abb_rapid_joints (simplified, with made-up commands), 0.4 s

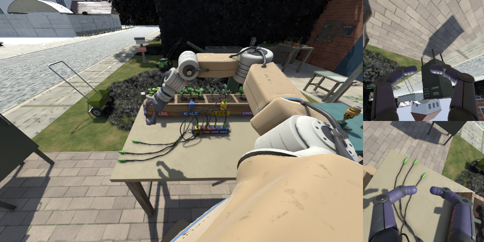R joints 110 56 -107 103 -48 6 161, 510 -262 1006, 46 43 -78, 87 -41 28, 24, tips 0 -21 130, 0 20 131. L joints 47 122 -60 123 -36 4 9, 307 566 991, 57 3 -82, 7 99 8, 25, tips 0 21 130, 0 -20 130. Torso joints 484. Base. Head -46 40. Camera 80 -60 1363, 53 -55 -64, -72 -70 0
T_ROB_R: MoveAbsJ [110.4,56.4,-106.6,102.9,-48.0,6.3,161.4], v10, fine, tool0;
T_ROB_R: g_MoveTo 24.1;
T_ROB_R: Set_thumb [0.0,-20.5,129.9];
T_ROB_R: Set_index [0.0,20.2,130.7];
T_ROB_L: MoveAbsJ [46.8,122.3,-59.9,123.2,-35.8,3.9,9.4], v10, fine, tool0;
T_ROB_L: g_MoveTo 24.7;
T_ROB_L: Set_thumb [0.0,21.0,130.3];
T_ROB_L: Set_index [0.0,-20.3,130.2];
Set_torso [484.1];
Set_base [0.0,0.0,0.0];
Set_head [-45.8,40.0];

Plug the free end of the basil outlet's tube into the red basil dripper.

T_ROB_R: MoveAbsJ [87.7,51.4,-106.8,106.4,-20.7,-12.5,171.3], v400, fine, tool0;
T_ROB_R: Set_thumb [0.0,-20.8,129.6];
T_ROB_R: Set_index [0.0,20.1,130.7];
T_ROB_L: MoveAbsJ [46.9,122.3,-59.9,123.2,-35.8,3.9,9.4], v10, fine, tool0;
T_ROB_L: g_MoveTo 24.3;
T_ROB_L: Set_thumb [0.0,20.9,130.4];
T_ROB_L: Set_index [0.0,-21.1,131.1];
